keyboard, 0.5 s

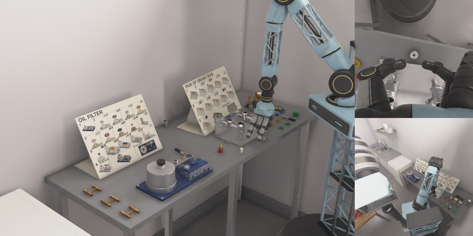R 469 1157 2400, -1 100 0, -56 0 -83, 36, tips 0 -31 158, 30 123 159, 0 29 160, -30 125 157. Base. Camera 1209, 0 41 91, 100 -1 0

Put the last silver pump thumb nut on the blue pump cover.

> f1 x1
